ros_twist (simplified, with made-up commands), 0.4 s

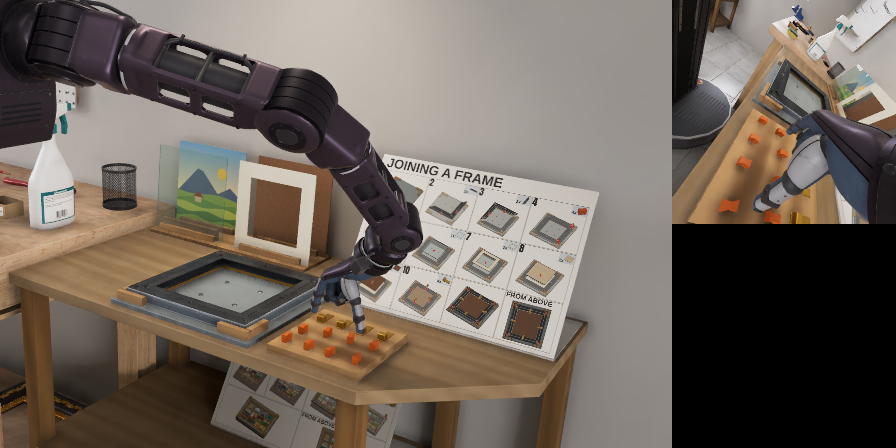R 359 -430 62, -1 1 -100, 20 98 1, 61, tips 13 -11 103, 13 89 104, 5 36 62, -9 34 56, -18 32 51. Base. Camera -679 -1004 585, 83 47 -29, 51 -86 6

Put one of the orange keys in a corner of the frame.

twist: {linear: {x: 0.002, y: 0.004, z: 0.001}, angular: {x: 0.00, y: 0.00, z: 0.00}}
gripper: {position: 0.060}
thumb: {thumb_x: 0.000, thumb_y: 0.000, thumb_z: 0.000}
index: {index_x: 0.000, index_y: 0.000, index_z: 0.000}
middle: {middle_x: 0.000, middle_y: 0.000, middle_z: 0.000}
ring: {ring_x: 0.000, ring_y: 0.000, ring_z: 0.000}
little: {little_x: 0.000, little_y: 0.000, little_z: 0.000}
cmd_vel: {linear: {x: 0.001, y: 0.001}, angular: {z: 0.000}}
